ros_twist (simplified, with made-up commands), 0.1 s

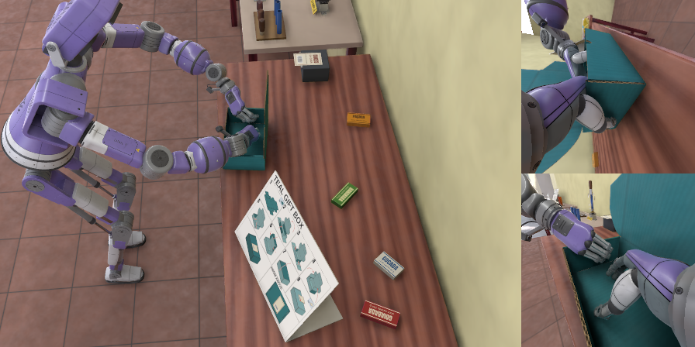R 599 15 805, -28 47 -84, 79 60 7, 68, tips 15 5 125, 21 88 125, 4 88 125, -13 90 122. L 648 113 812, 71 -7 -70, 3 100 -7, 7, tips 16 -35 123, 21 -56 124, 4 -58 124, -12 -59 122. Base. Camera 593 -1410 2399, 3 62 -79, 100 -8 -2

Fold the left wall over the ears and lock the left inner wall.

right_twist: {linear: {x: 0.000, y: 0.000, z: 0.000}, angular: {x: 0.00, y: 0.00, z: 0.00}}
right_gripper: {position: 0.068}
right_thumb: {thumb_x: 0.000, thumb_y: 0.000, thumb_z: 0.000}
right_index: {index_x: 0.000, index_y: 0.000, index_z: 0.000}
right_middle: {middle_x: 0.000, middle_y: 0.000, middle_z: 0.000}
right_ring: {ring_x: 0.000, ring_y: 0.000, ring_z: 0.000}
left_twist: {linear: {x: -0.002, y: 0.001, z: -0.056}, angular: {x: 0.00, y: 0.00, z: 0.00}}
left_gripper: {position: 0.000}
left_thumb: {thumb_x: 0.000, thumb_y: 0.000, thumb_z: 0.000}
left_index: {index_x: 0.000, index_y: 0.000, index_z: 0.000}
left_middle: {middle_x: 0.000, middle_y: 0.000, middle_z: 0.000}
left_ring: {ring_x: 0.000, ring_y: 0.000, ring_z: 0.000}
cmd_vel: {linear: {x: 0.000, y: 0.000}, angular: {z: 0.00}}
